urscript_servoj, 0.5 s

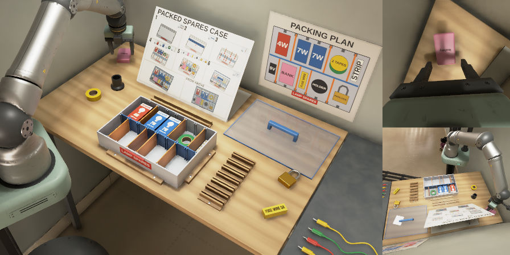R joints -41 60 -4 64 8 46 160, 577 459 56, 10 15 -98, 82 -58 0, 73. Torso joints 534. Base. Camera -4 -884 1016, 41 59 -70, 83 -56 1
servoj([-0.7243, 1.0400, -0.0616, 1.1208, 0.1381, 0.8103, 2.7959])
rq_move(86)
set_torso([0.534])
set_base([0.000, 0.000, 0.0000])

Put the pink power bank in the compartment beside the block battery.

servoj([-0.7269, 1.0687, -0.0641, 1.1269, 0.1445, 0.7741, 2.7992])
